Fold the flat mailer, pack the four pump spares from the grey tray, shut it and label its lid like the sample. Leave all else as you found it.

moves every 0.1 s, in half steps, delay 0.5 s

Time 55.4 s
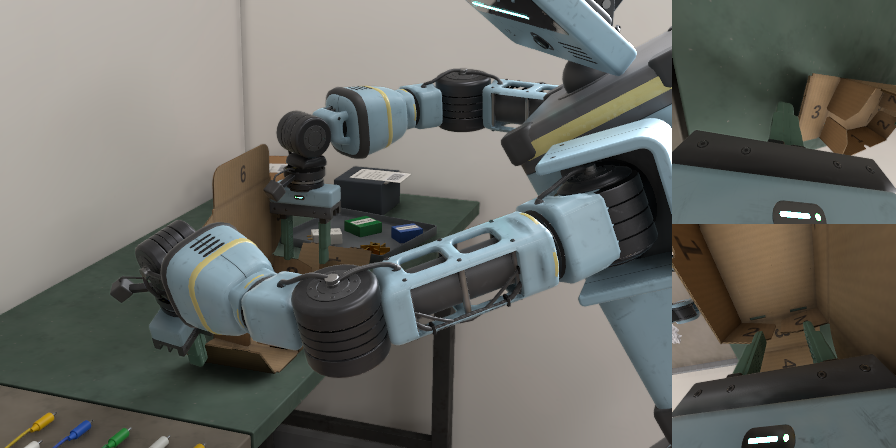C518 R486654682499600500406499535053e555593716 L450663602506588547539455580000e501616521

L501472510503500503512
L501460512504500505500
L504458515502500506535
L504460522501500504500
L506464527503500503500
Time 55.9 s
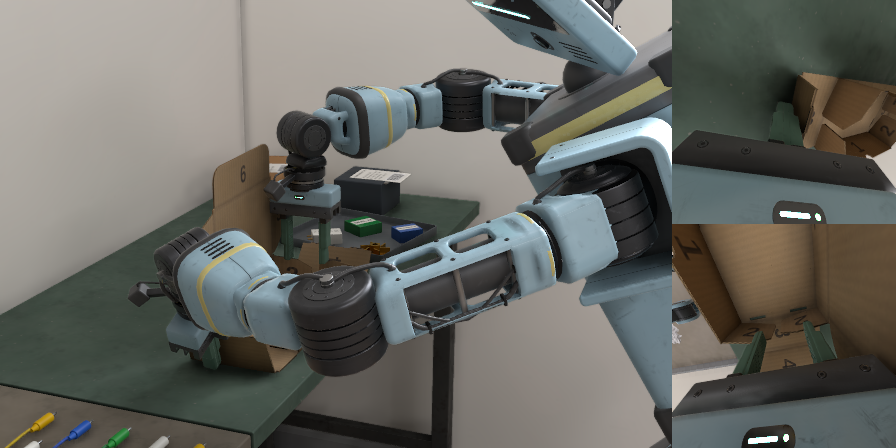C518 R486654682499600500406499535053e555593716 L454668611505588546539455581000e500617525

R505522496 L512468542503500503500
L516472556501500504500
L522478569502500506500e489488534
L522488569504500507500
L521500558505500509500
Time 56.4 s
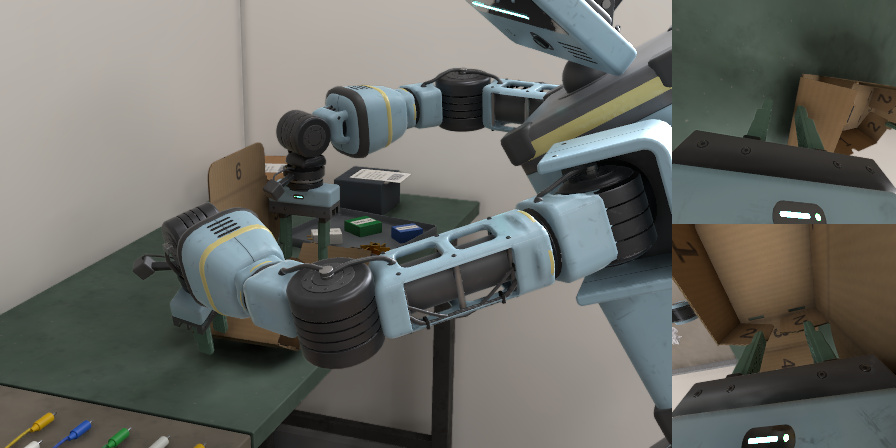C518 R485654683499600501407499535052e555593716 L455659613502588548540456580040e499614525

L517510545503500510500
L510514526
hold
hold
hold
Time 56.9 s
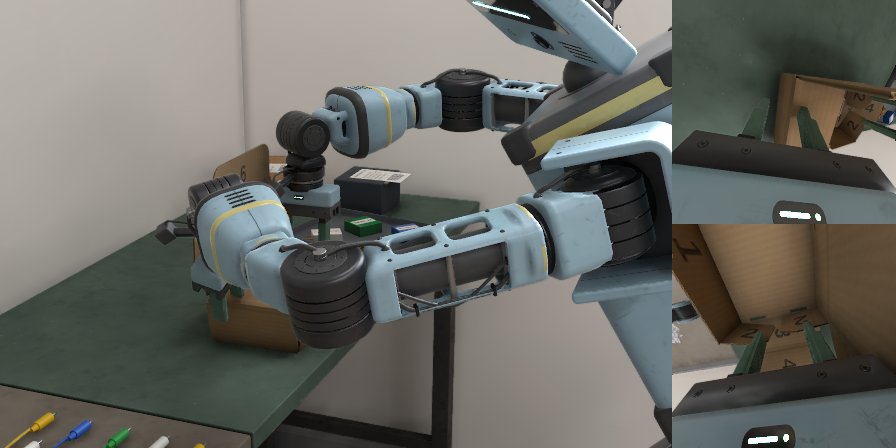C518 R485654682500600500406500535053e555593716 L459652626498587549542456579040e497611532

L496520509493496519505
L494536516486490537510
L494538516483486549500
L492530509483484551497
L492524502486482552500
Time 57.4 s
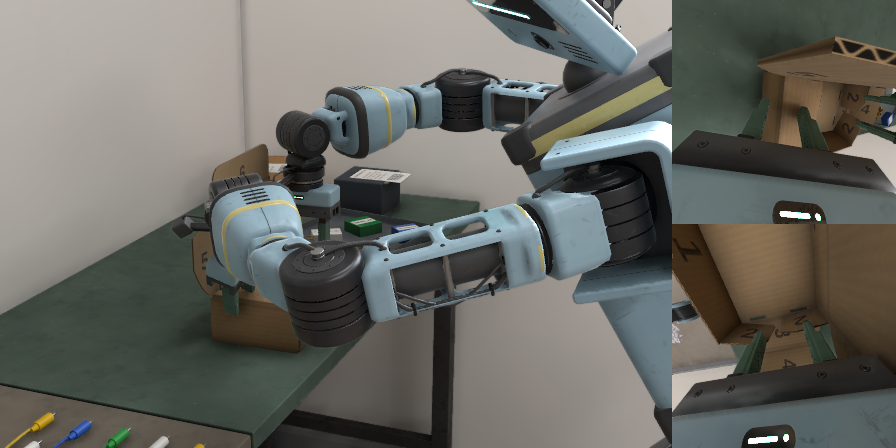C518 R485654682500600500406500535053e555593716 L463653634494586551544456578041e497613535

L493518496487478550489
L494512493486480539500e500510529
L492512488487482529490e499504525
L489512484490486515485
L491510482489488505490
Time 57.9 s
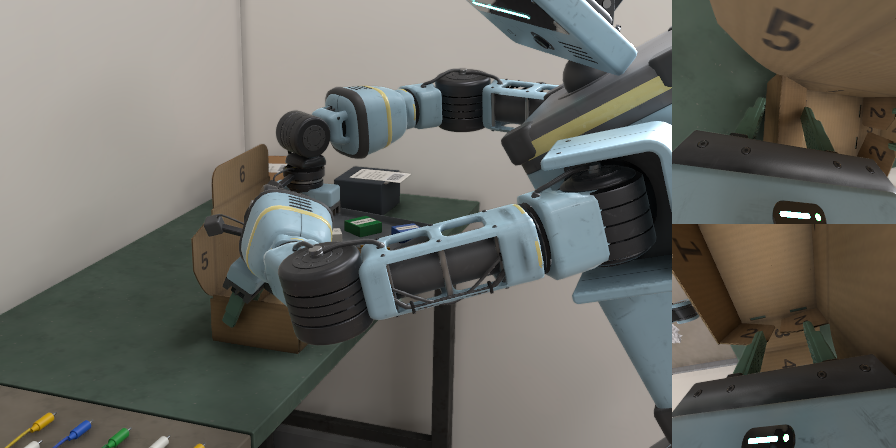C518 R485654682500600500406499535053e555593716 L462659637462583540547480586049e497614538

L489512484488490501490
L487512485490492501490
R504522499498502494500 L488512487492496500490
hold
L488512489492494500490
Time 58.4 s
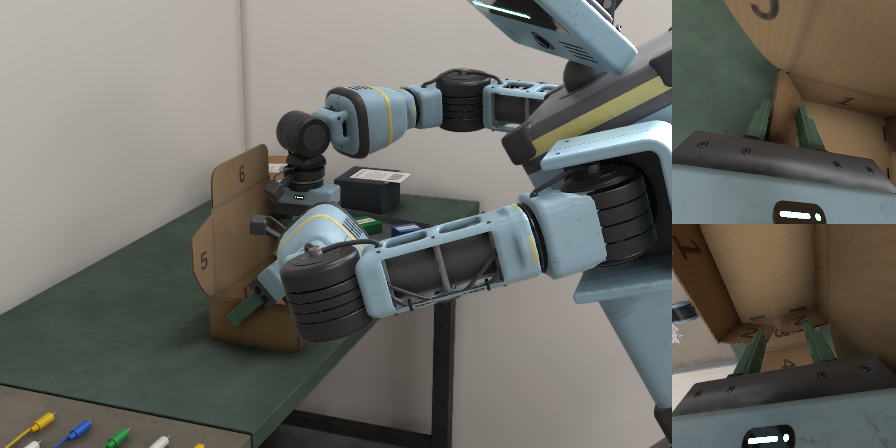C518 R485654682499600500406499535053e555593716 L462660636433569528537499593035e497616543

L488512489492494500490
L489512491490494501490
L489512491490494501490
L489512491492494500490
hold
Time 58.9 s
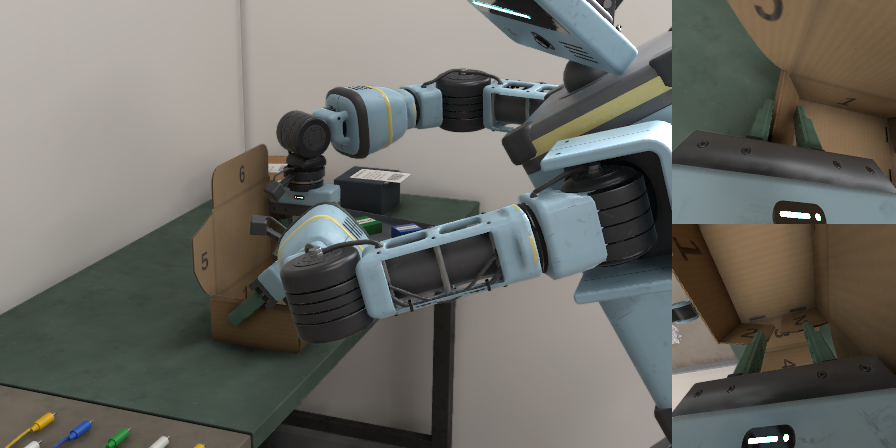C518 R485654682499600500406499535052e555594716 L462660635433569527536499593029e497616543

hold
L490512493492496500490
hold
L492512494492494500490
L492512494492494500490
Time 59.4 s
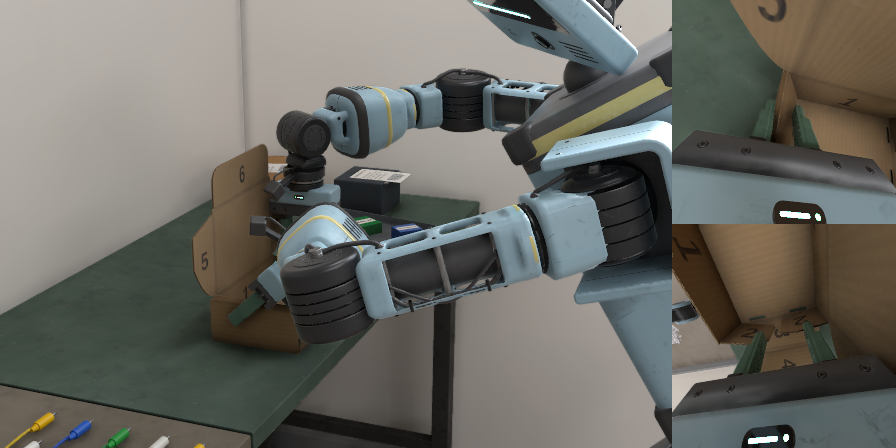C518 R485654682499600500406499535052e555594716 L462660635433569526536499593025e497616543

L493512496492494500490
L493512498492496500491
L494512500494496502491
L494512500494496502492
L494512502494496502493
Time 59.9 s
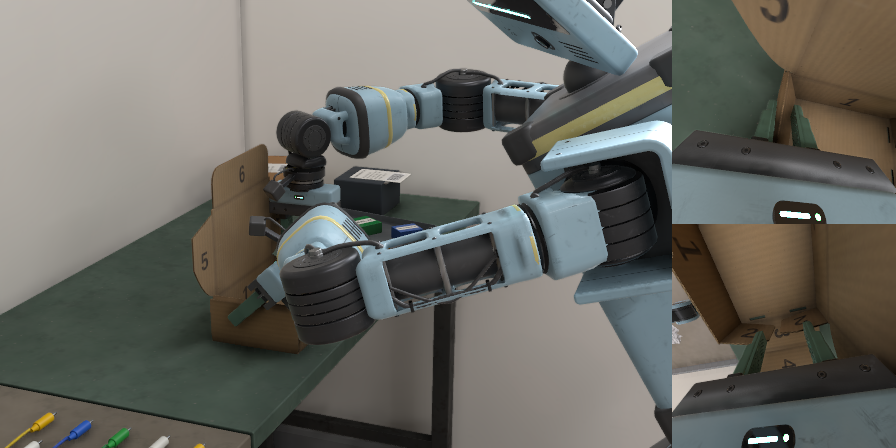C518 R485654682499600500406499535052e555594716 L461660634433569526536500593021e497616543

L494512502494496502493
L495512504496496501494
L495512504496494501494
L495512504494496502495
L495512506494496502495
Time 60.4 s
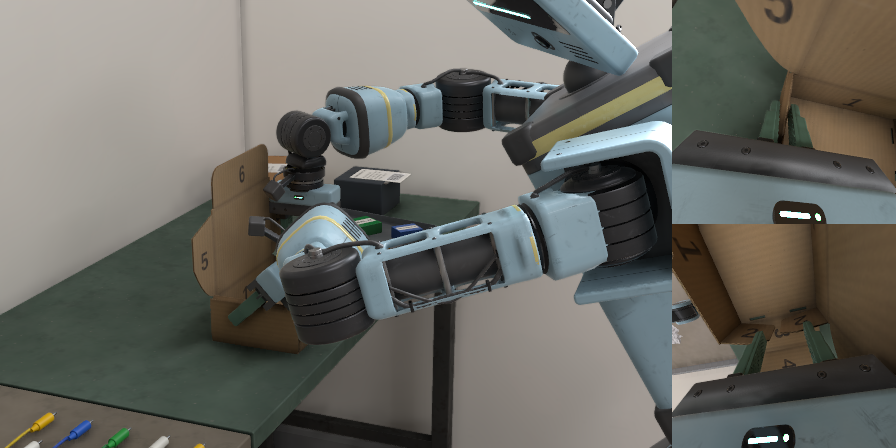C518 R485654682499600500406499535052e555594716 L461660634432569525536501593013e497616542

hold
hold
hold
hold
hold
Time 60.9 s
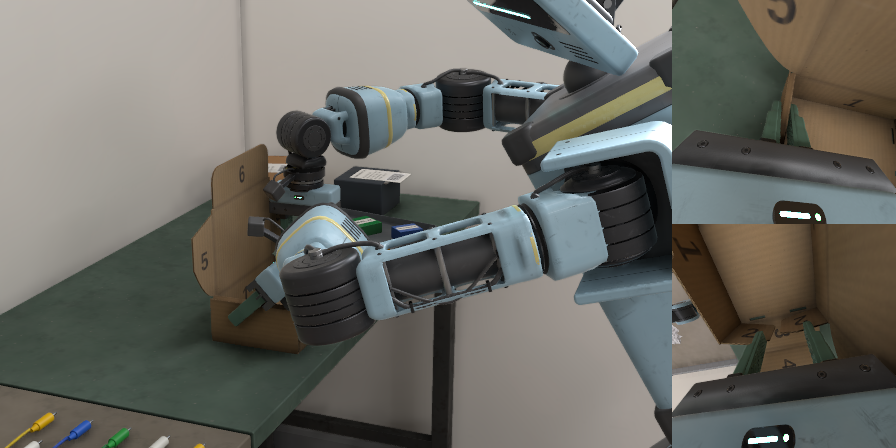C518 R485654682499600500406499535053e555594716 L461660633432569525536501593010e497616542

hold
L495512506496496501508
L496520507
L495530506
L497538505496496501508
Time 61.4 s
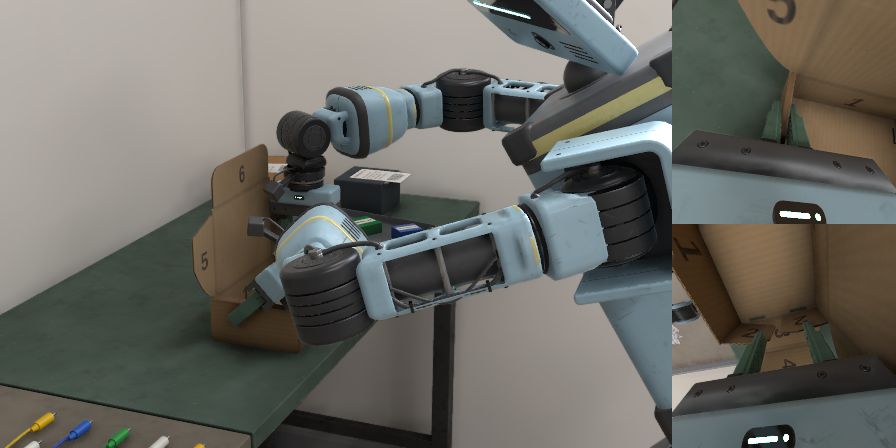C518 R485654682499600500406499535053e555594716 L461660633433569525536501593009e497616542

L497548505
L497556505496498499508
L497562503496496499500
L495558504496496499508
L494544502494492502510
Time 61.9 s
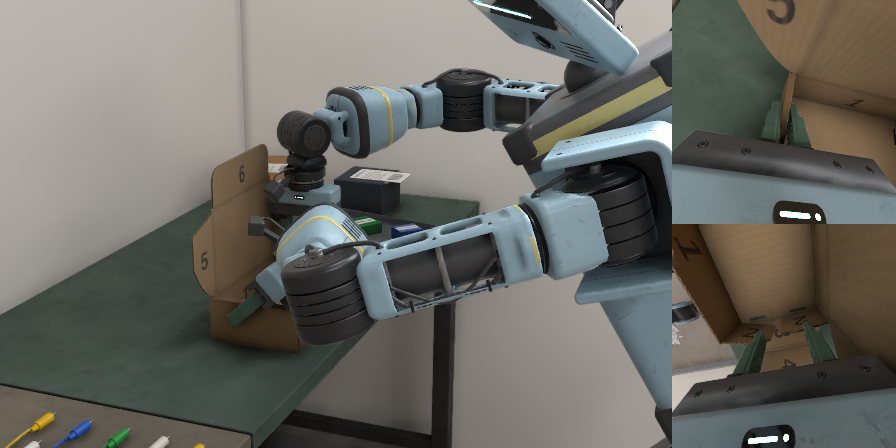C518 R485654682499600500406499535053e555594716 L461660633432569525535502594011e497616543

L492542502492488507500
L492540500488484510500
L492540502487484512500e504514543
L493542504489484512500
L493542506493488510500
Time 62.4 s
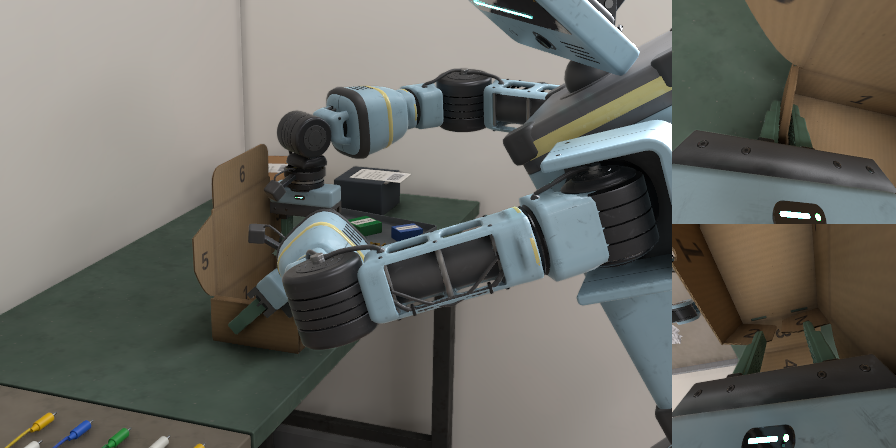C518 R486654682499600500406499535053e555594716 L461664633433571523535502594013e497618544

hold
hold
hold
hold
hold
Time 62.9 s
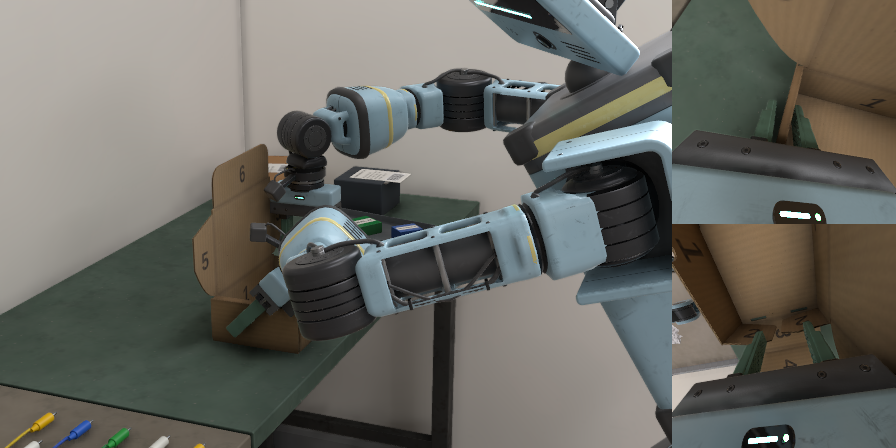C518 R486654682499600500406499535053e555594716 L461664632431571513528510596023e497617548

R501512502499500496500 L496524507507504504495
R501498504499504498460 L496508509517514501477
R518474513495518497460 L495506504514510504500
R538452524487534498460 L494514502506506507500
R547456540480552495465e552482558 L493514498500500508500
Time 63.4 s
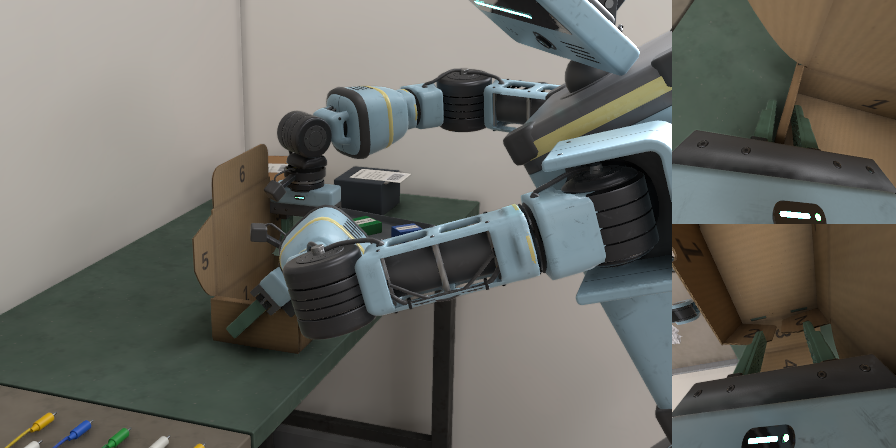C518 R486654682499600500406499535053e555594716 L461665632430571511527511596023e497618549

R542478552476566495500e564496563
R534496559474574495500e565510560
R529502564474574495500e571516557
R523502566474574495500e568514549
R517508566474574495500e569516543
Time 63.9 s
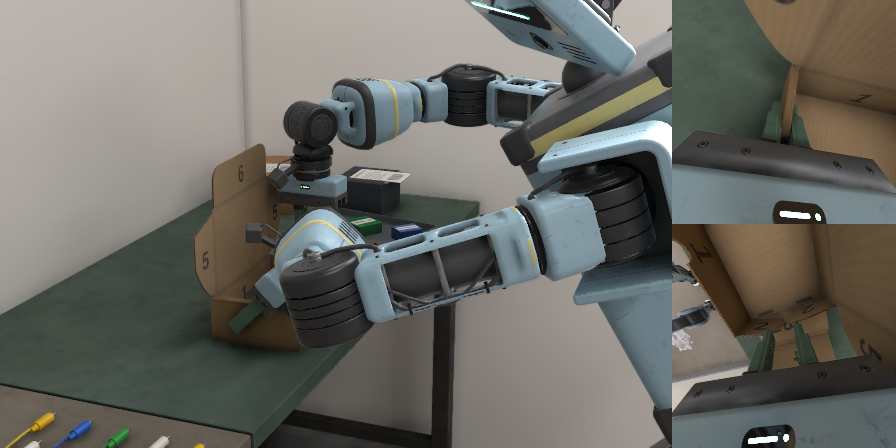C518 R490649685499600497412501547020e559592721 L461664634435572524535500594009e497618543

R506518563474572495500e558520533
R493524560474572497500e547520524
R480534554476574495500
R473540543476568497500
R470564513485542498500
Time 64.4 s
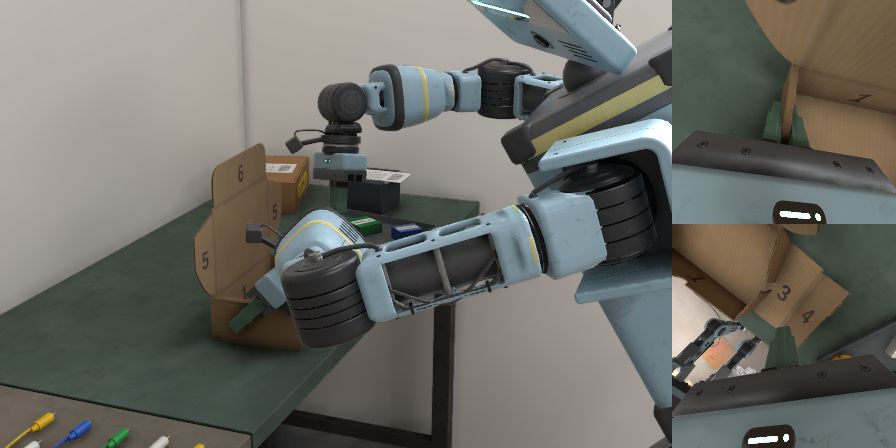C518 R499646701493596475458520588000e577593736 L461663634434571525535500594008e497618543

R469580486494516500500
R473578470
R479560471e475520484
R485530463
R487504454
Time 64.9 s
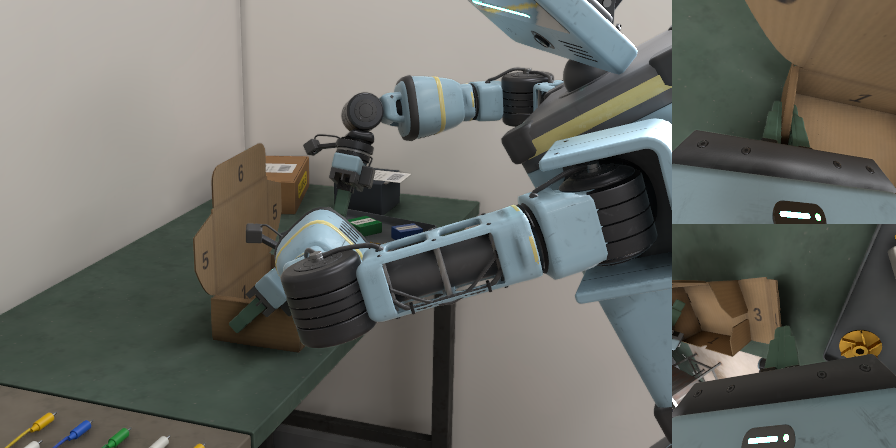C518 R498651715476590463515541590000e588599742 L461663634434571525535500594008e497617543

R492496465
R495498483
R496488493502500501500
R495472489501500504512
R494462485501500504500
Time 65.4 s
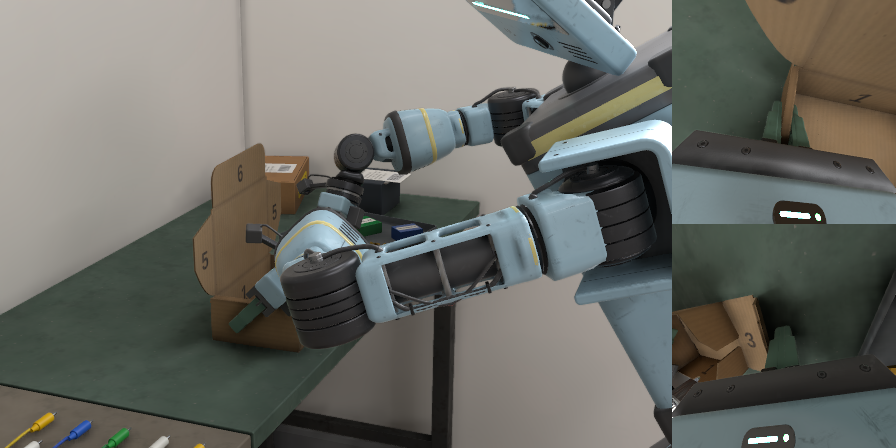C518 R492669710472588462527545585000e582606738 L461663634434571524535500594008e497618543

R493458483501500504536
R490460480501500504500
R486464475499498504500
R482468459501498504500e485482492
R476470447502500506500e478478488
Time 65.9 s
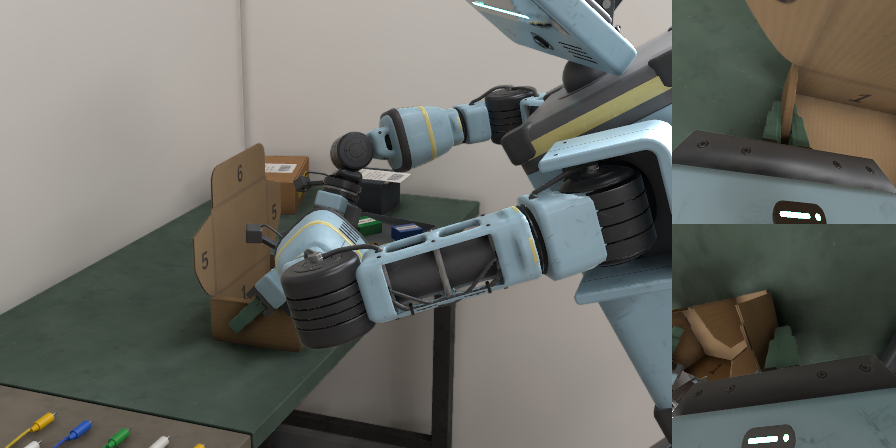C518 R490665704470588463527544586004e581604738 L461663634434571524535500594008e497618543

R473476435502500508500
R473488435502500508500
R476498440502500508500
R483510455502500508500
R490512474
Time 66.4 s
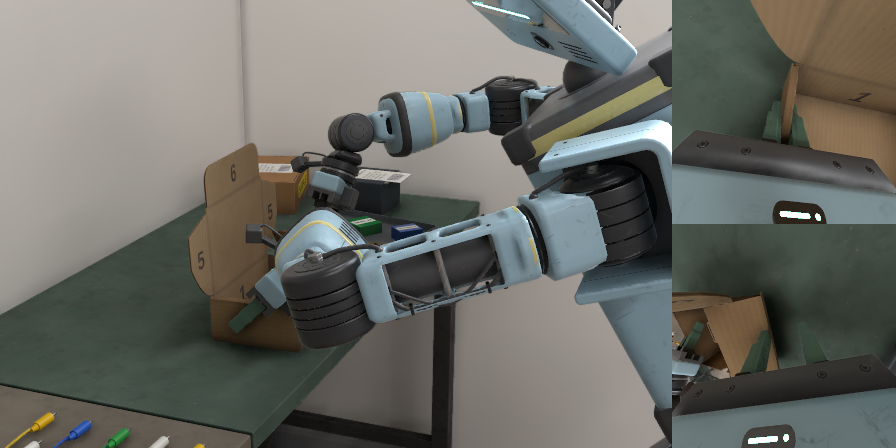C518 R487655699467588464525544586040e579600738 L461663634434571524534500594008e497618543

hold
hold
hold
hold
R484520503520500511506
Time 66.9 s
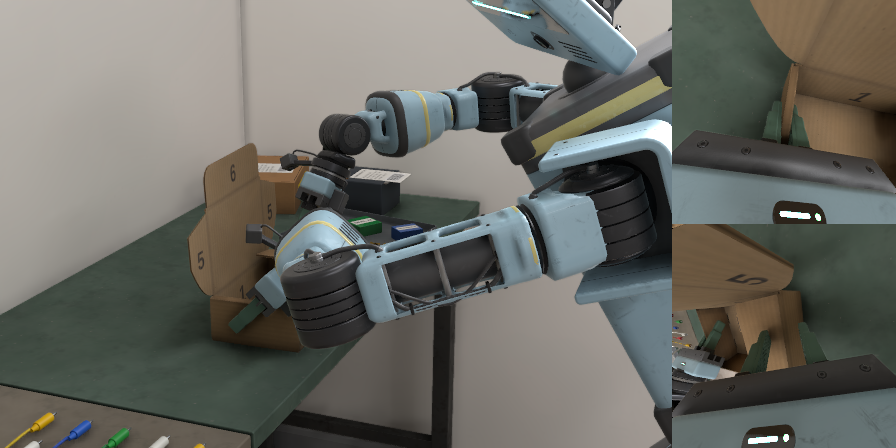C518 R481652683461586467522544587040e573598733 L461663634434571524534500594008e497618543

R473534501537504520510
R477538498545510525500
R486532502545514526500
R495532510546520528497
R499536517545524526487e474514476
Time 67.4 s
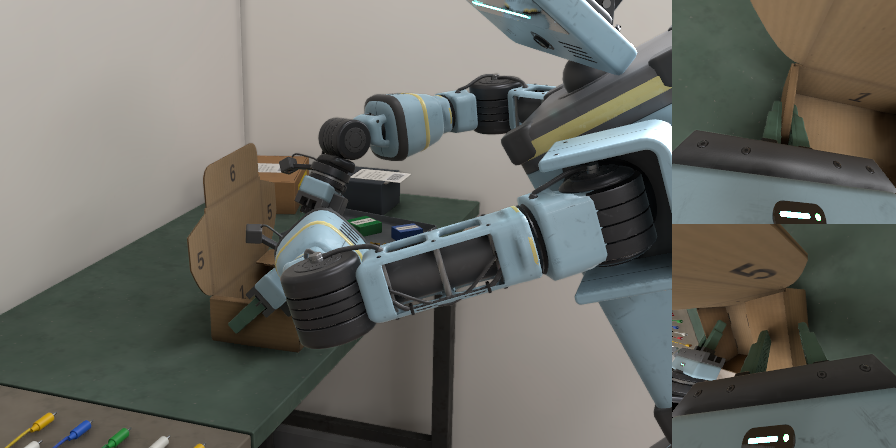C518 R481653682460585466521544587040e572599733 L461663634434571524534500594008e497618543

R502534520539522518500
R499510511529518514486
R501500512519514507500
R504500513511510501490
R501502512506506498490
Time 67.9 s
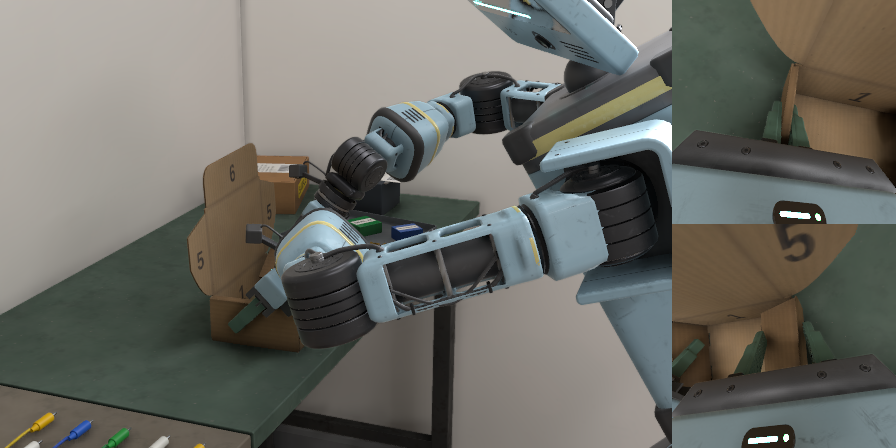C518 R476657681439579501523516596049e567598729 L461663634434571524534500594008e497618543

R500502508503504497490
R498502507503502497490
R497502505502502499492
R497502503502504499493
R499502502504504499494
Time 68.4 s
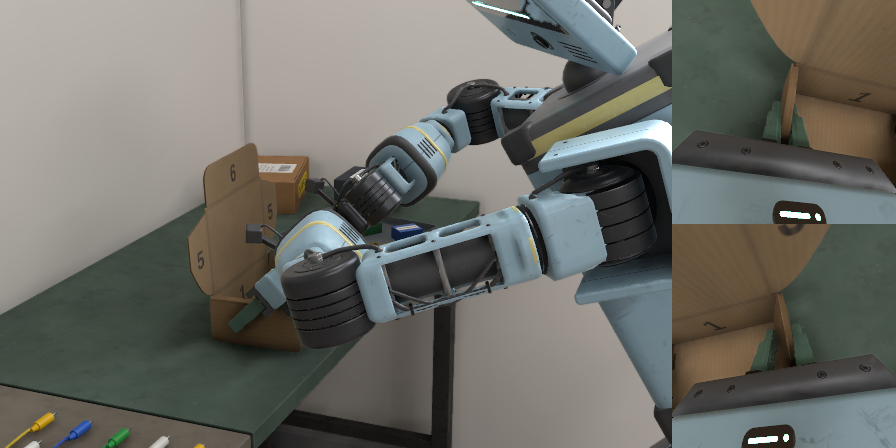C518 R477661684433569527536498593020e562600724 L461663634434571525535500594008e497618543

R499502502506504498494
R496502501506506498495
R496502501506506498495
R496502501506506500495
hold
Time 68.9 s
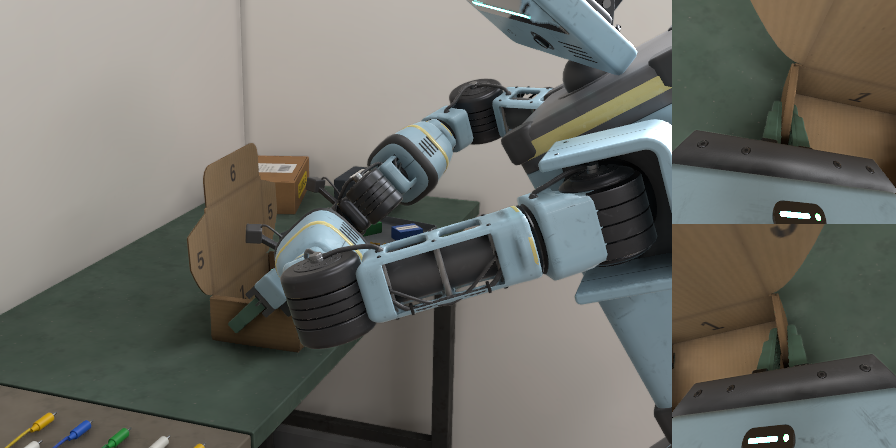C518 R478661685433570525535499594011e563600725 L461663634434571525535500594008e497618543

hold
hold
hold
hold
hold
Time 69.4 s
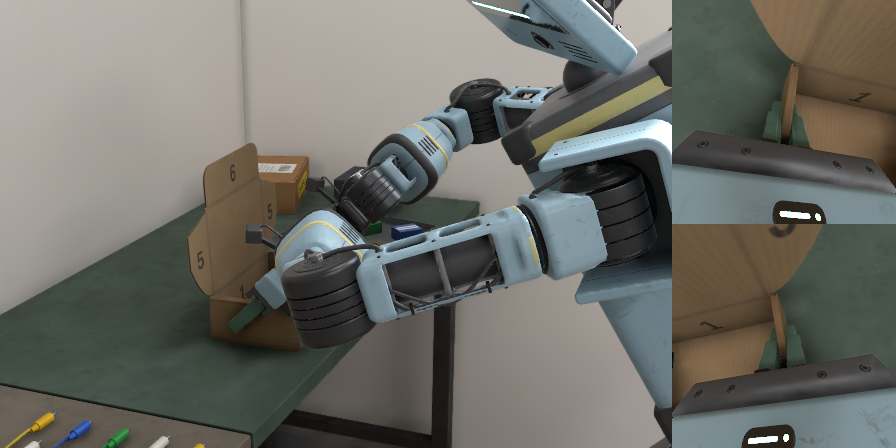C518 R478661685433570525534499594008e564600726 L461663634434571525535500594008e497618543

hold
R498510499504506501508 L496516495495498506508
R498518499
R498528501
R498538499503504497508 L496516495497498505500
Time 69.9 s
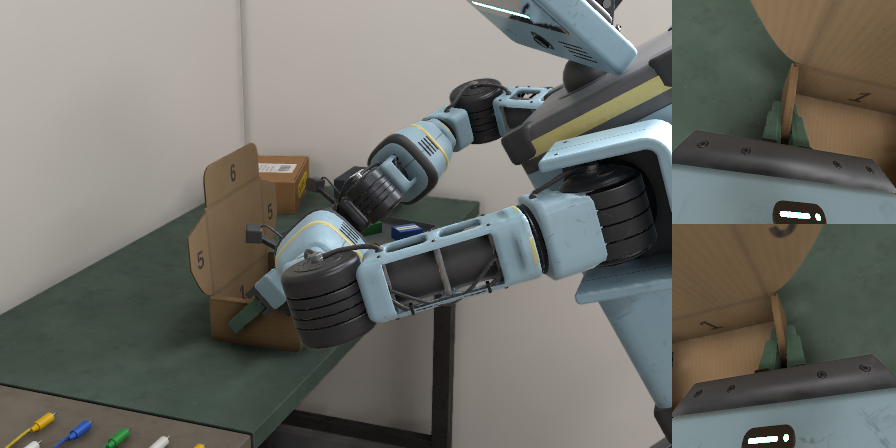C518 R478661685433570525534499594008e564600726 L461663634434571525535500594008e497618543

R498542501e487514485
R498540501504506499500e487514485
R498540501506506498508
R498540501508508500511 L497516497497498505515
R497538503512512499500
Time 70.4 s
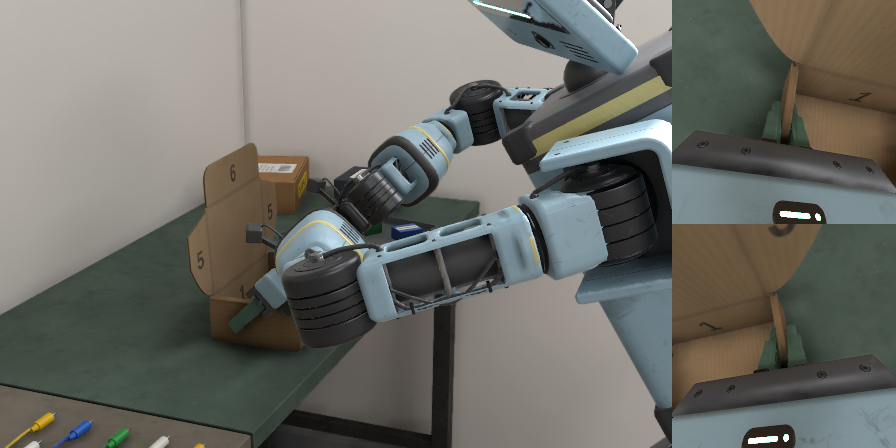C518 R477662685432569526535499594010e563601725 L461663634434571524535501594009e497618543

R497538503515514500500
R496538501516516499500
R495540497515516502500 L497514497
hold
R495540497
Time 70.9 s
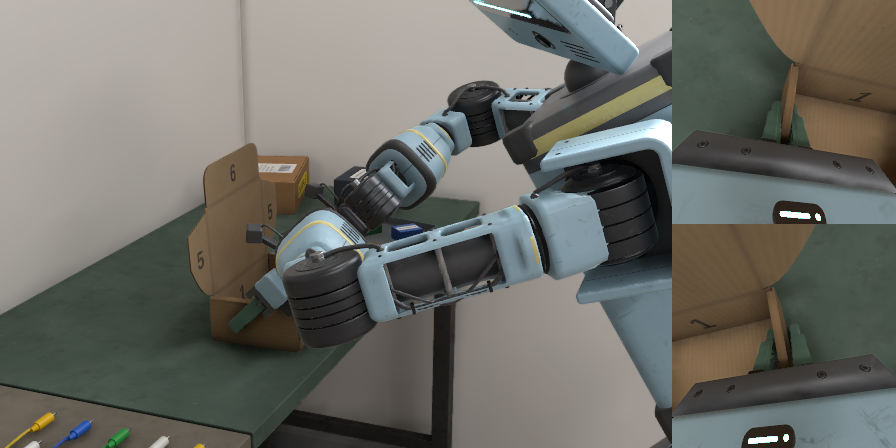C518 R478664685435571528536497593018e562601724 L461663634434571524535501594009e497618543

hold
hold
R494510493496496509504 L496508499499498502482
R493478492484486509500e525486530 L494502502499494502500
R501434498482488495500e528452533 L494500500499494504500
